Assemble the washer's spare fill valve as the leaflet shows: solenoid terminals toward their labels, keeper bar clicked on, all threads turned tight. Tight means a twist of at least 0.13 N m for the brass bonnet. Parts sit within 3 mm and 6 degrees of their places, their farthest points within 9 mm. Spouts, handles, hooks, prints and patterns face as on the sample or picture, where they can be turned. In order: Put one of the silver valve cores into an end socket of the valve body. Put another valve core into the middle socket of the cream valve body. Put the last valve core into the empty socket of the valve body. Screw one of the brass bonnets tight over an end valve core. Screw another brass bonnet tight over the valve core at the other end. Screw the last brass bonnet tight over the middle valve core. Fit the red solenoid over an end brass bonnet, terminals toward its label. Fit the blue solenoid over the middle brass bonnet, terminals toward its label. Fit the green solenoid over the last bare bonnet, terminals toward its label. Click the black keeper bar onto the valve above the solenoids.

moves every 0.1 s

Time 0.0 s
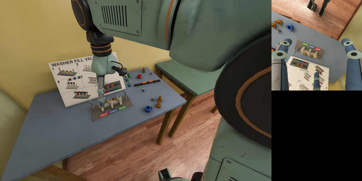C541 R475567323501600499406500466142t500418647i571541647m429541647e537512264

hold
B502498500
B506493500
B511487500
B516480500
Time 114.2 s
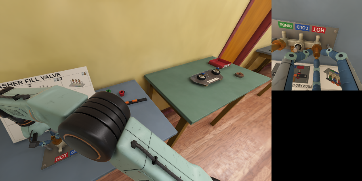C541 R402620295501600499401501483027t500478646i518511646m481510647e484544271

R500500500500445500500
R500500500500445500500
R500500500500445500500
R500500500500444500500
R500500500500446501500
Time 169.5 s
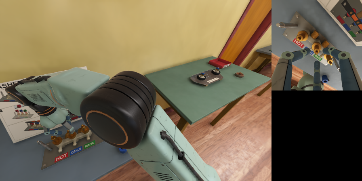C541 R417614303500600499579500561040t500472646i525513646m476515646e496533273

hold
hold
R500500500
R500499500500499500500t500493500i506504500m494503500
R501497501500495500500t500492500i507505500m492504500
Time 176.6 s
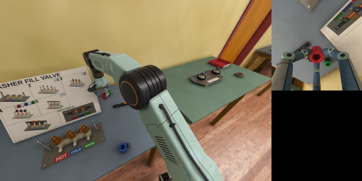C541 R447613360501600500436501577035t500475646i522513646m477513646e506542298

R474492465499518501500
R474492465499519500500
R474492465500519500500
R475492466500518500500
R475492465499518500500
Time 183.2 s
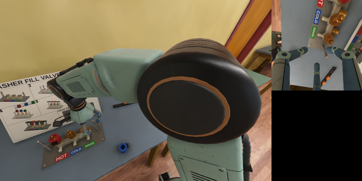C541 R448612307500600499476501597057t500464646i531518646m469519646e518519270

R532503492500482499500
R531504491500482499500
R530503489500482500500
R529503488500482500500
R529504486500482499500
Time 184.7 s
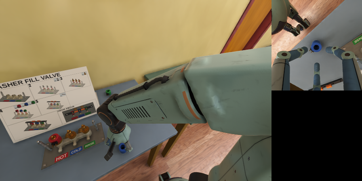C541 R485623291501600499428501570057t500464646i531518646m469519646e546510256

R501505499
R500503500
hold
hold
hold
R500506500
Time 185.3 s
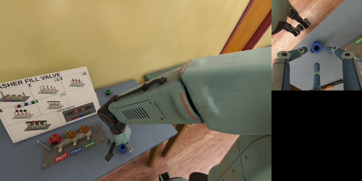C541 R486624291501600499428501570057t500464646i531518646m469519646e545510256

R500513499
R500519499
R500522500t500504500i496498500m503498500
R500520500
R500515500i496498500m503498500
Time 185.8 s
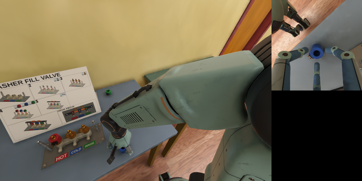C541 R486634291501600499428501570051t500466646i529517646m471518646e539511260

R500511499t500504500i496497500m503498500
R500507499m503498500
R500503500t500504500i496497500m503498500
Rt500504500i496498500m503498500
Ri496498500m503498500
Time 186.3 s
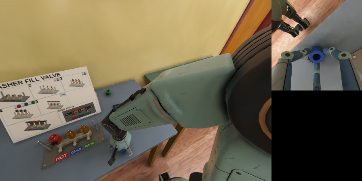C541 R486637291501600499428501570041t500472646i524514646m475515646e537512262

Rt500504500i496498500m503498500
Rt500501500i501500500m503498500
Rt500503499i495497498m505497498
R500499500t500508497i488493495m511494496
R500496500
R499492501
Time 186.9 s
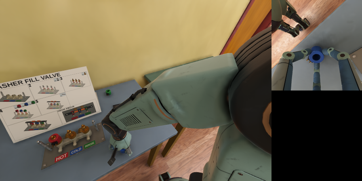C541 R486637291501600499428501570035t500474646i522512646m477513646e538511261

R496485502500505500500t500508497
R492478504500510500500m510494496
R484474508500514500500i489494495
R477475511500518500500t500510496i487493494m512493494
R471478514500519500500t500511496i486492493m514492494
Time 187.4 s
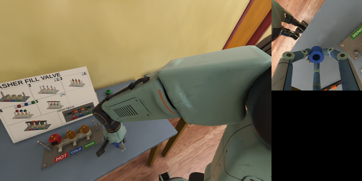C541 R479625294501600499444501583035t500474646i521512646m477513646e539511260

R468482516500519500500i485491493m515492493
R467485516500519500500
R466486515500519500500t500512496
R465486514500519500500m514492494
R464486512500519500500
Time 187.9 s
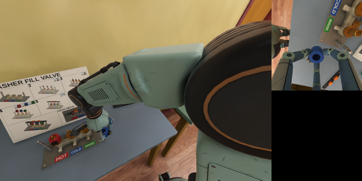C541 R460616302501600499478501598035t500474646i521512646m477513646e528515266

R464487509500519500500
R463487506501519501500
R462486504501519501500
R463486501500519500500
R463487499500519500500
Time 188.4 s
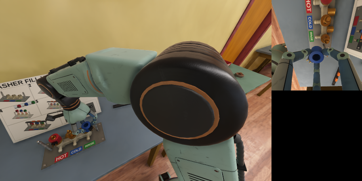C541 R440609305501600499514501599035t500474646i521512646m477513646e514521270

R463488498500519501500
R465490497500519501500
R468492497500519500500
R472497497500519500500
R477502497500519501500
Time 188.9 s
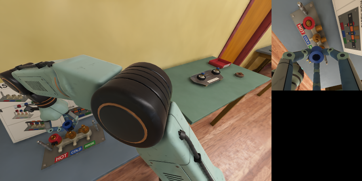C541 R422604303501600499549500587035t500474646i521512646m477513646e501529272

R484507498501519501500
R491509499500519500500
R496508500500516500500
R498506500500512500500
R500503500
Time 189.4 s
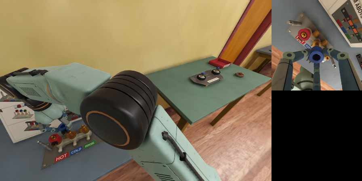C541 R417608303501600499574500568035t500474646i521512646m477513646e496533273

R500501500500502501500
hold
hold
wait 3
R501500500
hold
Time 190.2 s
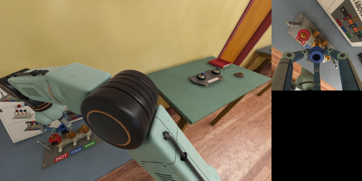C541 R417608303500600499575500566035t500474646i521512646m477513646e497533273

hold
hold
R500503500500500499500
R500506500500499499500
R499510501
R500513501
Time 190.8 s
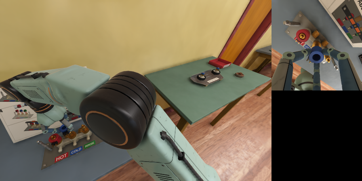C541 R417611303501600499574500567035t500474646i521512646m477513646e496533273

R500515500
R500516500
R500516500
R500515500
R500513500
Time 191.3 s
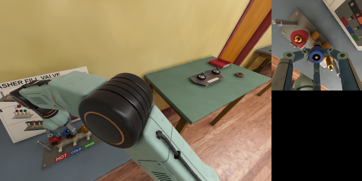C541 R417620303501600499574500567035t500474646i521512646m477513646e495535274

R501510500
R500506500
R500504500
hold
hold
Rt500509496i489493496m511494496
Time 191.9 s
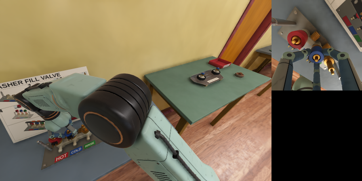C541 R417622303501600499574500567035t500474646i521512646m477513646e494535274

R500500500t500503499i496498499m504498499
Rt500499500i501500500m499500500
Rt500497500i502501500m497501500
Rt500495500i504502500m496502500
hold
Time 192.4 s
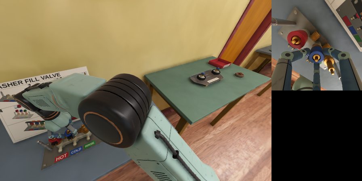C541 R417622303501600499574500567042t500470646i524514646m474515646e494535274

Ri504502500m499501500
R500498500i503502500m499501500
R501495500t500499500
R502490502
R506483506
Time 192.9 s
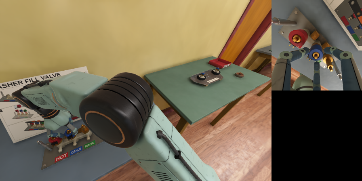C541 R418619304501600499574500567048t500468646i528516646m472516646e495535274

R511479512501499500500t500495500i504502500m496502500
R518480520501495501500
R524483526501490501500
R527488529501485502500
R528492530501483502500
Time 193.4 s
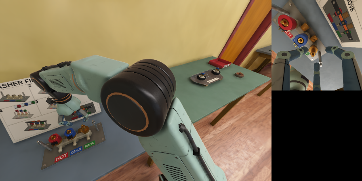C541 R429610316498600501561501579057t500463646i532518646m469518646e504529276

R529494531501483502500
R529496532502482502500
R527497532502482502500
R526497533502482502500
R523497536503482502500
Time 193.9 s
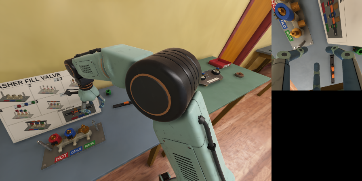C541 R444608334493600502531501595057t500463646i532518646m469518646e514526280

R519497537503482501500
R516497539503482501500
R513497540503482501500
R510497540503482502500
R507497542504482502500
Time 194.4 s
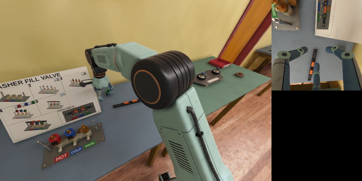C541 R451606356488599503497496600057t500463646i532518646m469518646e515530289

R503498542504483501500
R499498541504483501500
R497499542504482502500
R496502542504482502500
R495506541504483501500
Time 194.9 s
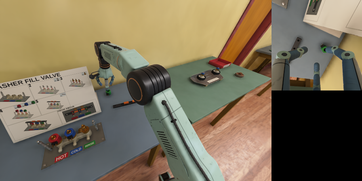C541 R450606379484599505465489593057t500463646i532518646m469518646e511545304

R494512538505483501500
R493519535505483502500
R494524529505483502500
R495527521505483501500
R495527514505483501500
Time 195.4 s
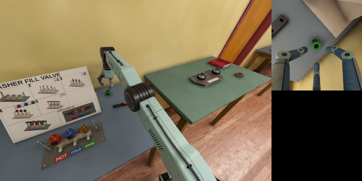C541 R446618395479598507437481575057t500463646i532518646m469518646e505572318

R495523509505483501500
R497518505505483501500
R498514502505486501500
R499509501504490501500
hold
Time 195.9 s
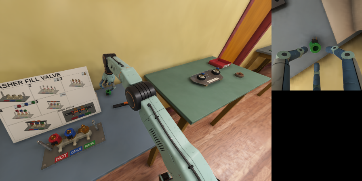C541 R445626397475597509421475555057t500463646i532518646m469518646e506570318

R500501500
R500500500500500500500
hold
hold
R499505500
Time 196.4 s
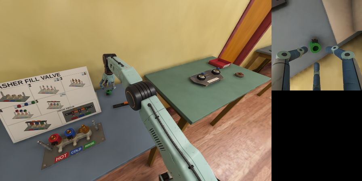C541 R445626397475596509420475555057t500463646i532518646m469518646e506570318

R499512499
R498518499
R497520500t500504500i496498500m504498500
R498519500
R498514500t500504500i496498500
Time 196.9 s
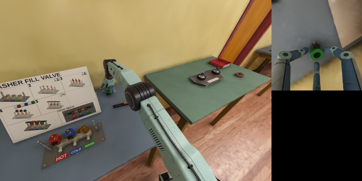C541 R444636397475597509420475555050t500467646i529516646m472516646e506571318

R499509500t500504500i496498500m504498500
R499506500t500504500i496498500m504498500
Rt500504500i496498500
R500501500t500504500i496498500m504498500
Rt500504500i496498500m504498500
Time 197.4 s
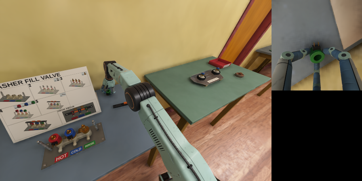C541 R444638397475597509420475555040t500472646i525514647m475514646e506572318

Rt500504500i501500500m499500500
Rt500502499i495497498m504498498
Rt500506497i489494495m511494495
Rt500511495i482490492m517490492
Rm517491493
hold
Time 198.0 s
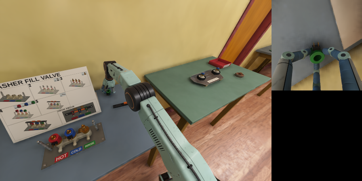C541 R444638397475597509420475555036t500474645i523512646m476513646e506572318

Ri484493493
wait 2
R501493499
R503485496
R507475484500498500500
R512469472500496499500
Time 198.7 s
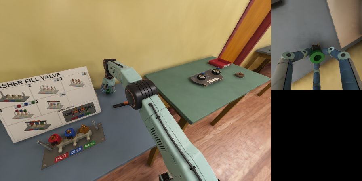C541 R445632393475597509420475554036t500474645i523512646m476513646e507564315

R515470461500494499500
R516476454500493499500
R517482450499493498500
R516485448499493498500
R511486447499493498500
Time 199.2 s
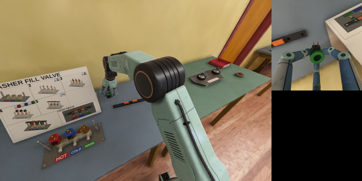C541 R454620369476597507413476544036t500474645i523512646m476513646e517534297

R505486447499493498500i483494493m516493493
R497486447499492498500
R491486447499492499500
R483486449498493499500
R477487451498493499500
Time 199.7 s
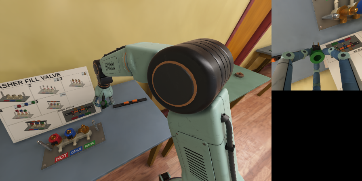C541 R452612340477597503408478532036t500474645i523513646m476513646e523521280

R472488454499492499500
R470488456499492499500
R470488459499493499500
R473490464499493499500
R478494471499493499500
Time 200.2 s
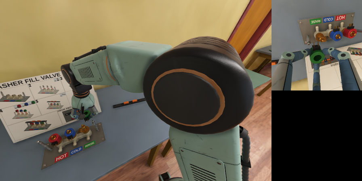C541 R437606317480598499404480519036t500474645i523513646m476513646e520519273

R483499477499493500500
R490504486499494500500
R495506494499495500500
R498504499
R500502500
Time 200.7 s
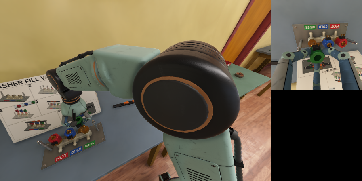C541 R432607310480598496402481509036t500474645i523513646m476513646e517520272

Ri483494493m517493493
hold
hold
R501502501500499500500
R501506501
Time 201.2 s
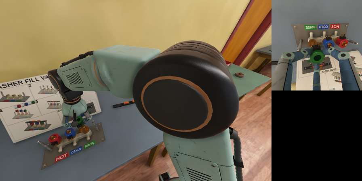C541 R432608310480598496402481509036t500474645i523513646m476513646e517520272

R501511501
R501515500500500501500
R501516500
R501517500
R500517500
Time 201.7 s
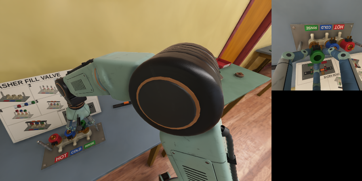C541 R432616310479598496402480508036t500474645i523513646m476513646e515521273

R500517500
R500514500
R501512500
R501508500m518494493
R500505500
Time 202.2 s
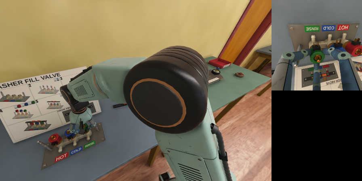C541 R433623310479598496402480509036t500475645i523513646m477514646e514523275

hold
hold
Rt500508497i487496495m513495495
R500500500t500503499i495499499m505498499
Rt500499500i501500500m499500500
Rt500497500i502501500m497501500
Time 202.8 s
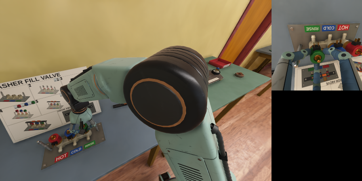C541 R433623310479598496402480509039t500473646i524514646m475514646e513523275

Rt500496500i503501500m497502500
hold
R500498500i502501500m499501500
R500493500t500498500i501501500
R501487502t500498500i501501500m499500500
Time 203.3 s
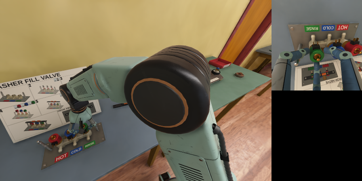C541 R433621310479598496402480509046t500469646i527515646m473516646e514523274

R506478506t500498501i501501500
R511472511500501499500
R520474519499504499500t500499501
R527481527499508498500t500504500i496498500m503498500
R532488532498512497500t500505500
